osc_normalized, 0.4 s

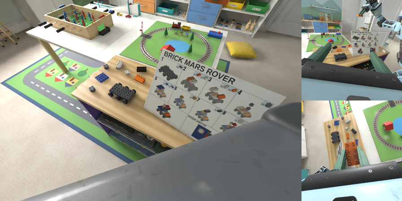R 546 -340 438, 49 42 -77, 65 -76 0, 30. L 444 312 340, 28 -96 -7, -96 -27 -10, 110. Base. Camera 181 -21 544, 54 -17 -82, -30 -95 0

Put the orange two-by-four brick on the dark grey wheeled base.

[0.000, 0.000, 0.000, 0.000, 0.000, 0.000, 1.00, 0.000, 0.000, 0.000, 0.000, 0.000, 0.000, -1.00, 0.283, 0.282, 0.002]
